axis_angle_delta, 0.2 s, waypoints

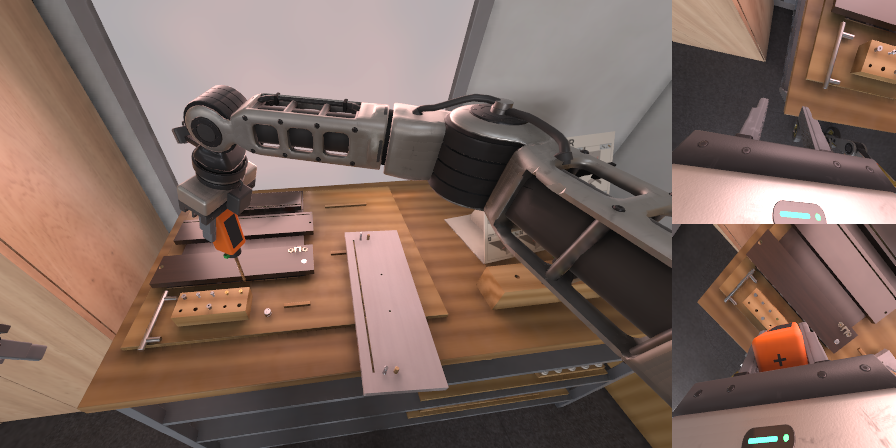R 484 161 238, 18 31 -93, 87 -50 0, 42. L 330 451 143, 30 0 -96, -1 -100 0, 44. Base. Camera 124 -8 541, 75 -8 -66, -10 -99 0

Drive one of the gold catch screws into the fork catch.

right position: -0.1 0.0 0.0; gripper: 3.2
left position: 0.0 0.0 0.0; rotation: 0.02 -0.12 0.99 0.5
base: 0.0 0.0 0.0
